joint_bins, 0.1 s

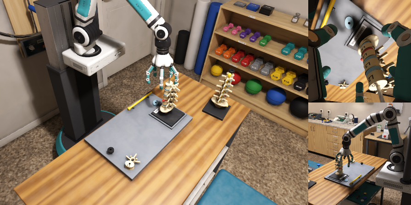R joints -10 8 120 -8 44 42, 524 57 216, 15 -7 -99, 88 -44 17, 127, tips 0 -71 147, 67 -22 147, 42 58 147, -42 58 147, -68 -22 147. Torso joints 675. Base. Camera 943 -790 921, -35 65 -68, 84 54 8

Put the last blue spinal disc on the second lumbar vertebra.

125 122 132 128 130 129 204 128 128 128 128 128 128 128 128 128 128 128 128 128 128 128 128 128 128 128
